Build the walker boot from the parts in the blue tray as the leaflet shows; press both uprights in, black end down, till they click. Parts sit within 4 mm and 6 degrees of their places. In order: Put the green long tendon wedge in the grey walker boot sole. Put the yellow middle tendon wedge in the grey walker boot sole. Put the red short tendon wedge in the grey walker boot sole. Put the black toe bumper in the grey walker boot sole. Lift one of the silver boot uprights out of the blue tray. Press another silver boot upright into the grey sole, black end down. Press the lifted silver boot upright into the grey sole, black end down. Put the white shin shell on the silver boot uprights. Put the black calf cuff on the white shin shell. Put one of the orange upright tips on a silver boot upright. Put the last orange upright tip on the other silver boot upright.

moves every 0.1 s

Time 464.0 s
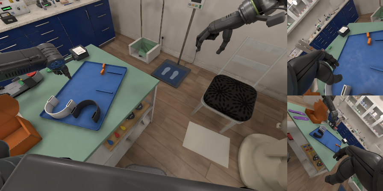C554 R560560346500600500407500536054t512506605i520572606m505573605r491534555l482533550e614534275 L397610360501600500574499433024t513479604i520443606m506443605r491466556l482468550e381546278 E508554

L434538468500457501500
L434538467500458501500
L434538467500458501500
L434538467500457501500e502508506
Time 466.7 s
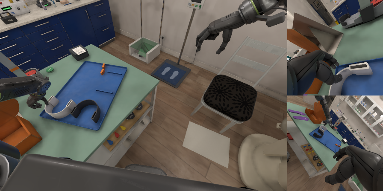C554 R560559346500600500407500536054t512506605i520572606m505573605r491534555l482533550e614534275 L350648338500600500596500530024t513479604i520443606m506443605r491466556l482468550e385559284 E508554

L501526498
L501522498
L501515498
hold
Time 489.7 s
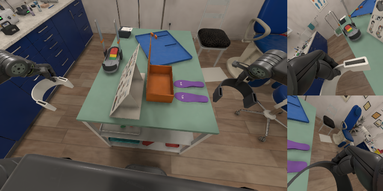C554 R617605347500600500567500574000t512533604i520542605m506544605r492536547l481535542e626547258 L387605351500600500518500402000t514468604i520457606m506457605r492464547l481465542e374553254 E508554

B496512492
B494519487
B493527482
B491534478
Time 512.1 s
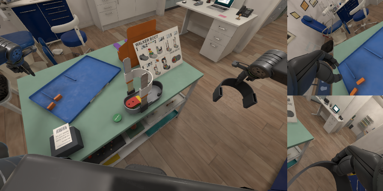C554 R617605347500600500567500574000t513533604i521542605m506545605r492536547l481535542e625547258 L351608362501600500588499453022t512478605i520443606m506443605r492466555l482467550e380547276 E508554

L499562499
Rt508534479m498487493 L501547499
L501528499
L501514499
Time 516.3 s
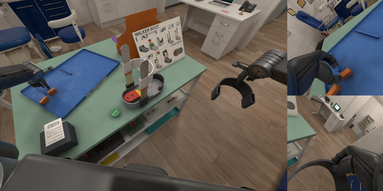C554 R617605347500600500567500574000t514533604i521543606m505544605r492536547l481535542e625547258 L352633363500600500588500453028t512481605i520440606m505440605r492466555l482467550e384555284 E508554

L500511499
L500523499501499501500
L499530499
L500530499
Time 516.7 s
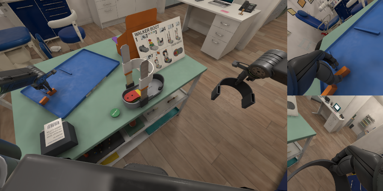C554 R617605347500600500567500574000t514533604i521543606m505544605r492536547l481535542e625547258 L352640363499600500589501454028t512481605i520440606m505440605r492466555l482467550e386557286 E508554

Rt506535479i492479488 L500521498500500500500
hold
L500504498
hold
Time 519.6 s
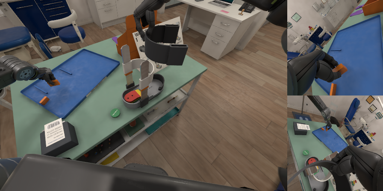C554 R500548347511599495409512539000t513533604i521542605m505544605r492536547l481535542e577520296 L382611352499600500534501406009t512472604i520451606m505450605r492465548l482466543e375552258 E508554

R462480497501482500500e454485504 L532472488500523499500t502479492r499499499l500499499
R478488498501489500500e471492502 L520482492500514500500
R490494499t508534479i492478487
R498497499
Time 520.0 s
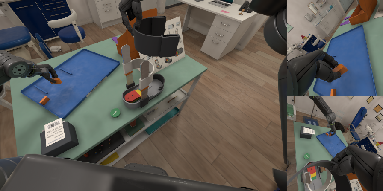C554 R493544347512599497404512527000t513533604i521542605m505544605r492536547l481535542e566516297 L388605350499600501519501402009t512472604i520452606m505450605r491464547l482465542e374553254 E508554

hold
hold
hold
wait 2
R503499498
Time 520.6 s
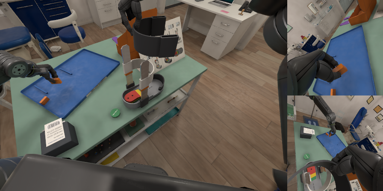C554 R492544347511599497404512527000t513533604i520542605m505544605r492536547l481535542e565516297 L388605350500600501519501402009t512472604i520452606m505450605r491464547l482465542e374553254 E508554

hold
hold
hold
hold
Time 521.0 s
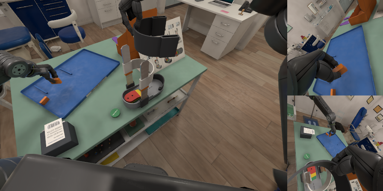C554 R493544347511599497404512527000t513533604i520542605m505544605r492536547l481535542e566516297 L388605350500600500519501402009t512472604i520452606m505450605r491464547l482465542e374553254 E508554

B501498503
B502492513
R502499499 B505484528
B508477543
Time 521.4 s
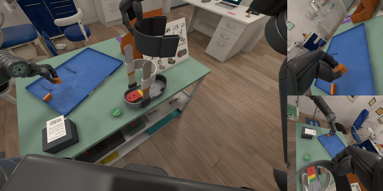C554 R493544347512599497404512527000t513533604i520542605m505544605r492536547l481535542e567516296 L389605350500600500519501402009t512472604i520452606m505450605r491464547l482465542e374553256 E508554

B510470554
B512465563
B514462570
B515460573
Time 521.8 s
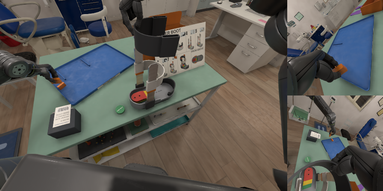C554 R493544347511599497404512527000t513533604i520542605m505544605r492536547l481535542e565516295 L388605351500600501519501402009t512472604i520452606m505450605r491464547l482465542e373553258 E508554

B514460572
B513463569
B512466562
B510471553
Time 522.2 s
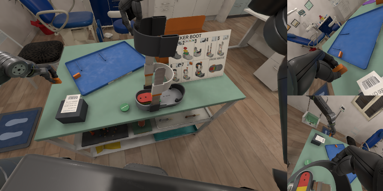C554 R493544347511599497404512527000t513533604i520542605m505544605r492536547l481535542e565516296 L388605350500600501519501402009t512472604i520452606m505450605r491464547l482465542e372553256 E508554

B508478541
B505486526
B502493511
hold
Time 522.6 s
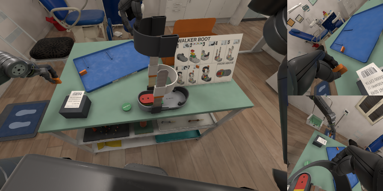C554 R493544347511599497404512527000t513533604i520542605m505544605r492536547l481535542e565516297 L388605350500600500519501402009t512472604i520452606m505450605r491464547l482465542e373553254 E508554

hold
Rt507534479
hold
hold
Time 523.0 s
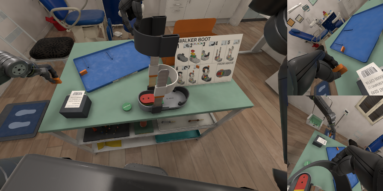C554 R493544347511599497404512527000t513533604i520542605m505544605r492536547l481535542e566516297 L388605350500600501519501402009t512472604i520452606m505450605r491464547l482465542e374553254 E508554

R501507498
R499515497
R498520497
R499520497
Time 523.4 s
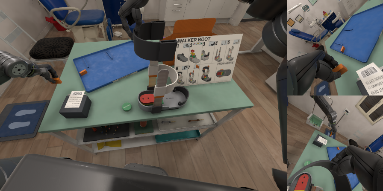C554 R492549347511599497404512527000t513533604i520542605m505544605r492536547l481535542e566517298 L388605350500600501519501402009t512472604i520452606m505450605r491464547l482465542e374553254 E508554

R501518498
R502516498
R501511498
hold
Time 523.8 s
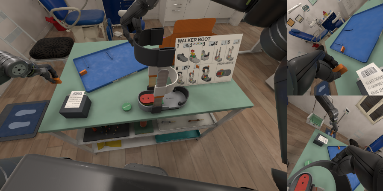C554 R492554347511599497404512527000t513533604i520542605m505544605r492536547l481535542e568520298 L388605350500600500519501402009t512472604i520452606m505450605r491464547l482465542e374553254 E508554

hold
hold
hold
hold
R502504498501499501500
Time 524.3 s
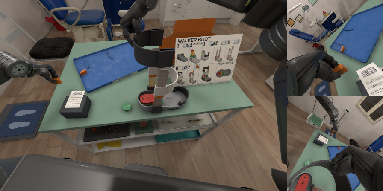C554 R492554347511599497404512527000t513533604i520542605m505544605r492536547l481535542e568520299 L388605350500600500519501402009t512472604i520452606m505450605r491464547l482465542e374553254 E508554

R503508497502498502500
R503510497
R503509498
R502509498e501502501
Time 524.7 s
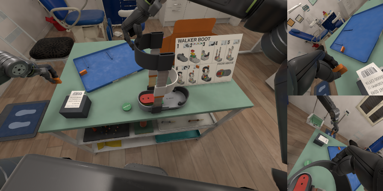C554 R493557346510600499404510525000t513533604i520542605m505544605r492536547l481535542e570522299 L388605350500600500519501402009t512472604i520452606m505450605r491464547l482465542e374553254 E508554

R501509499
hold
R501504498
R501501498
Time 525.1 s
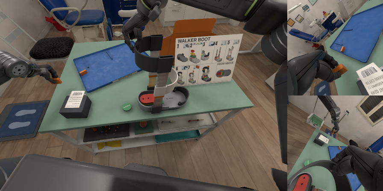C554 R493560346510600499404510525000t513533604i520542605m505544605r492536547l481535542e571522299 L388605350500600500519501402009t512472604i520452606m505450605r491464547l482465542e374553254 E508554

hold
hold
R501508498 Lt504478492
R501519499501500499500
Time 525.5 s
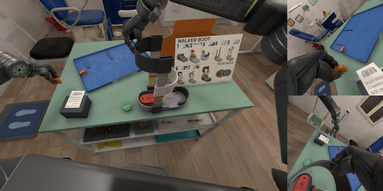C554 R492561346510600499404510525000t513533604i520542605m505544605r492536547l481535542e571523299 L388605350500600501519501402009t512472605i520452606m505450605r491464547l482465542e374553254 E508554

R501529499
R501534499
R501536498e503515504
R501536498e503514503
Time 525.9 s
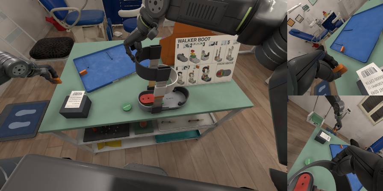C554 R492572346510599499404510525000t513533604i520542605m505544605r492536547l481535542e572527300 L388605350500600500519501402009t512472605i520451606m505450605r491464547l482465542e374553254 E508554

R501532498e502513503
R501526498e500511503
R501516498
hold
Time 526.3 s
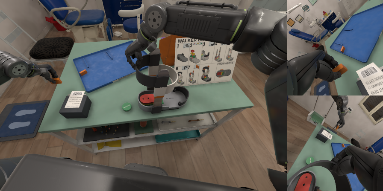C554 R492580346510599499404510525000t513533604i520542605m505544605r492536547l481535542e573530301 L388605350500600500519501402009t512472605i520451606m505450605r491464547l482465542e374553254 E508554

hold
Rt506534480i492477487m499487492
hold
hold
Rt504519492i496488494m500494496
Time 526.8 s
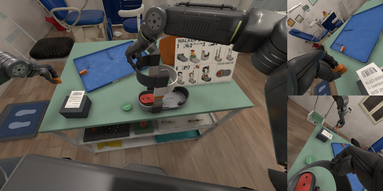C554 R492581346510599499404510525000t512533604i520542605m505544605r492536547l481535542e573531301 L388605350500600501519501402009t512472605i520451606m505450605r491464547l482465542e374553254 E508554

R501498499t501500500i500501500m501500500
Rt500499500m500501500
Rt500499500i501502500m500502500 L503498499
Rt500499499i500502500m500502500 L512494501
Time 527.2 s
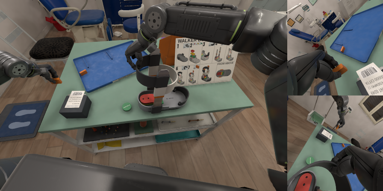C554 R492580346511599499404510525003t512530605i521544606m505546605r492536547l481535542e573531301 L388605350500600500519501402009t512472605i520451606m505450605r491464547l482465542e374553254 E508554

Rt500499499i500503500m500503500 L525488503
Rt501493499i500511500m500508500r500499503l500499503 L542480507
R502497498t500492500i500512500m500510500l500499502 L557473510
R502488498i500509499r500498506l500499504 L568468513500499499500
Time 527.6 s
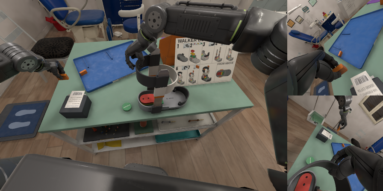C554 R493580346511599499404510525018t512523604i520555606m505554605r492535549l481534545e573530301 L402599353500600501519501402009t512472605i520451606m505450605r491464547l482465542e375551259 E508554

R503477498r500500503l501498503 L574465514
R507467497501501501500i500501500r500500503l501498503 L577464514
R515462494r500500502l501499503 L578463514501499500500e524475553
R532462487500504500500e527481484 L579463512
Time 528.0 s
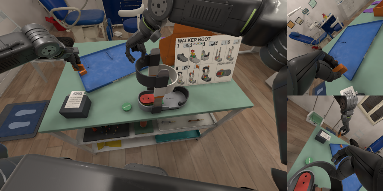C554 R495570346510599500404510526023t512522604i520557605m505557605r492535553l482532549e574527300 L426588358500600501520501402009t512472605i520451606m505450605r491464547l482465542e380545274 E508554

R550465481500506500500r500500502e542481477 L579463510t502478491
R563466477500508500500r500500501l500500501e553482469 L581464505501500499500e540458548
R570468475500508500500e556486464 L582465498e546448541
R572470473499508500500r500499501e556491460 L580467489e551437532
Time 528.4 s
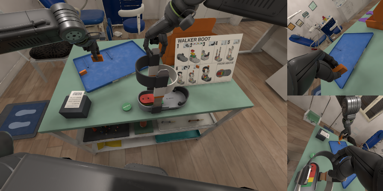C554 R514559339510600500407509534023t512521604i520557605m505557605r492535555l482532550e589521291 L451577360501600501520501402009t512472605i520452606m505450605r491464547l482465542e391533290 E508554

R573473472499509500500e554496457 L578469480500499500500e557431522
R575479472499509500500e552502455 L575471472e560432513
R576485471499509499500e550508452 L573473465500498500500e563435506
R577493471499509499500e548514450 L572475461e565440499
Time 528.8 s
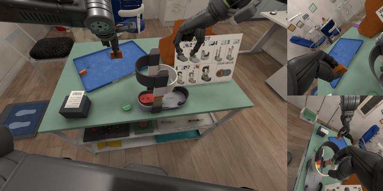C554 R537553331509600499410509543023t512521604i520557605m505557605r492534556l482532550e607521276 L475568352501600502521501402009t512472605i520452606m505450605r491464547l482465542e409511296 E508554

R577500471499510499500e545519448 L572477458501499499500e568444493
R577507472499510499500e541524447 L572477458e570452489
R575512472499509499500e536527446 L572477458e571458484
R571514474499508500500e530528449 L570478459e570466481
